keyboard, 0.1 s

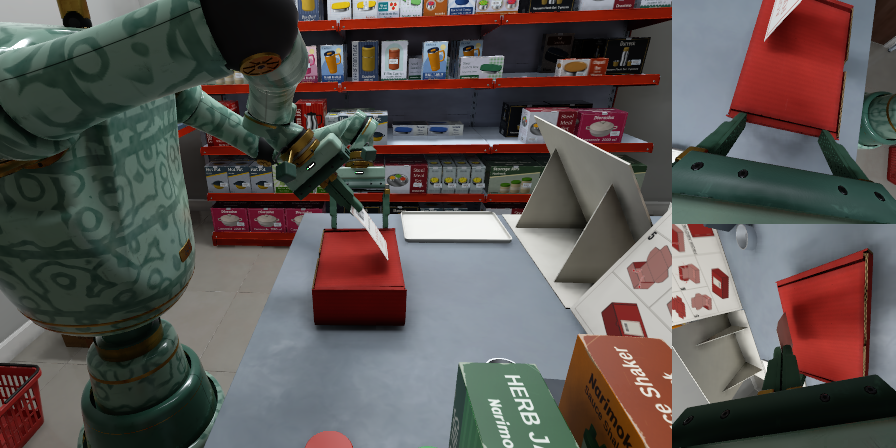R 23 269 664, 64 76 -4, -76 65 4, 0. L 40 368 810, -3 86 -51, -100 0 5, 100. Base. Camera 1301, -1 41 91, 100 3 0

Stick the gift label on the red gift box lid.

R> d1
